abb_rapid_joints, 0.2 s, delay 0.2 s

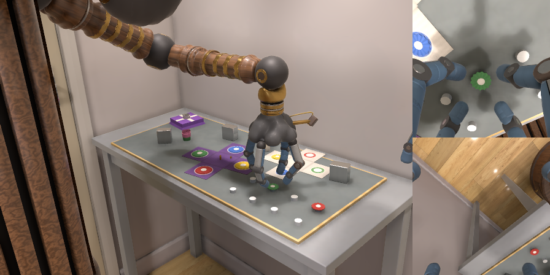R joints 91 106 -110 117 96 -66 -68, 482 -573 242, 0 0 -100, 0 100 0, 195, tips 0 -110 179, 109 0 179, 0 109 179, -109 0 179. L joints 17 60 -97 103 -121 91 10, 515 -100 58, 0 0 -100, 22 -98 0, 61, tips 0 41 179, 41 0 179, 0 -40 179, -40 0 179. Torso joints 388. Camera -241 -773 598, 57 72 -39, 76 -64 -7
T_ROB_R: MoveAbsJ [90.8,105.5,-109.5,117.1,95.7,-65.8,-67.6], vmax, fine, tool0;
T_ROB_R: g_MoveTo 195.4;
T_ROB_R: Set_thumb [0.0,-109.6,178.9];
T_ROB_R: Set_index [109.4,0.0,179.0];
T_ROB_R: Set_middle [0.0,109.4,179.0];
T_ROB_R: Set_ring [-109.4,0.0,179.0];
T_ROB_L: MoveAbsJ [17.1,60.0,-96.9,103.3,-121.0,90.6,10.5], vmax, fine, tool0;
T_ROB_L: g_MoveTo 61.2;
T_ROB_L: Set_thumb [0.0,40.6,178.7];
T_ROB_L: Set_index [40.7,0.2,178.8];
T_ROB_L: Set_middle [0.0,-40.2,178.6];
T_ROB_L: Set_ring [-40.4,0.3,179.0];
Set_torso [388.3];

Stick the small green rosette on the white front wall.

T_ROB_L: MoveAbsJ [17.0,58.9,-98.4,101.4,-122.3,88.7,9.7], vmax, fine, tool0;
T_ROB_L: g_MoveTo 30.9;
T_ROB_L: Set_thumb [0.0,23.5,178.7];
T_ROB_L: Set_index [24.2,0.2,179.0];
T_ROB_L: Set_middle [0.0,-24.1,178.8];
T_ROB_L: Set_ring [-22.5,0.3,179.2];
